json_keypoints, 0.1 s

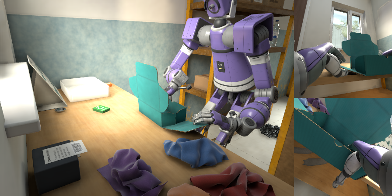R 448 -41 742, 20 0 -98, 98 5 20, 96, tips 15 -16 121, 21 110 122, 4 107 123, -13 111 119. L 434 204 779, 61 -69 -38, -63 -13 -77, 30, tips 13 -23 124, 21 -67 125, 4 -69 125, -12 -71 122. Base. Camera 1041 740 1155, -50 -80 -33, -85 53 2
{"right": {"points": [424.4, -40.3, 860.0, 391.5, -43.5, 730.9, 505.1, -38.1, 754.0], "thumb": [14.8, -16.3, 121.3], "index": [20.6, 109.6, 122.0], "middle": [4.2, 107.1, 123.4], "ring": [-12.7, 111.0, 119.5]}, "left": {"points": [361.1, 287.4, 824.3, 418.7, 200.8, 759.4, 450.0, 207.3, 797.9], "thumb": [13.4, -23.1, 124.3], "index": [20.6, -67.2, 125.2], "middle": [4.0, -69.0, 125.1], "ring": [-12.1, -70.7, 121.9]}, "base": [0.0, 0.0, 0.000]}

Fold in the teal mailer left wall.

{"right": {"points": [426.5, -41.0, 848.8, 387.0, -44.6, 721.8, 500.3, -39.2, 738.1], "thumb": [14.9, -16.4, 121.3], "index": [20.5, 108.9, 121.8], "middle": [5.2, 88.1, 126.4], "ring": [-12.6, 111.1, 120.1]}, "left": {"points": [365.6, 280.9, 859.0, 413.9, 199.4, 781.3, 449.1, 202.2, 816.1], "thumb": [15.4, -24.1, 124.3], "index": [20.6, -68.3, 124.6], "middle": [4.0, -70.0, 125.1], "ring": [-12.3, -69.0, 121.5]}, "base": [0.1, 0.1, 0.000]}
